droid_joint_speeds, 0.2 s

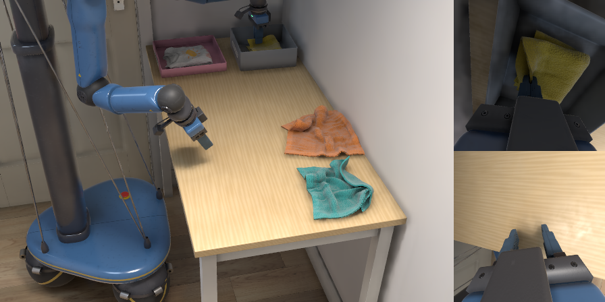R joints 47 -14 125 33 -106 -51, 348 -334 80, 41 32 -86, 30 -93 -21, 50. L joints 10 45 43 -3 -86 -2, 677 330 49, 3 5 -100, 14 -99 -5, 4. Torso joints 667. Base. Camera 147 -1751 1093, 15 79 -60, 98 -19 0

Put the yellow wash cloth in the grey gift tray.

[0.00, 0.00, 0.00, 0.00, 0.00, 0.00, 0.47, -0.03, -0.03, 0.18, 0.00, -0.15, 0.02, 0.94, 0.000, 0.000, 0.000, 0.00]
